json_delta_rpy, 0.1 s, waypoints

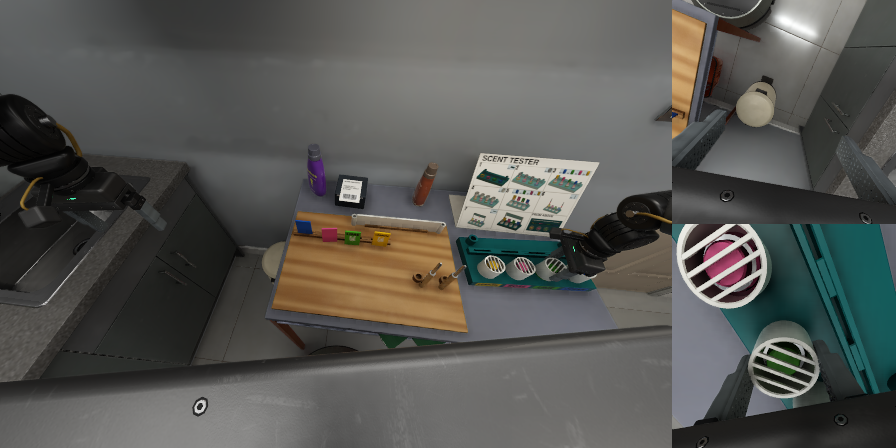R 356 -692 71, 0 0 -100, 93 -36 0, 57. L 414 394 338, 0 0 -100, 4 100 0, 110. Base. Camera 122 -6 712, 57 -4 -82, -8 -100 0

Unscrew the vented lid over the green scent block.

{"right": {"position": {"x": 0.1, "y": 0.9, "z": -1.2}, "rotation": {"roll": 0.0, "pitch": -0.5, "yaw": 0.0}, "grip": 0.64}, "left": {"position": {"x": 0.6, "y": 0.5, "z": -0.1}}}
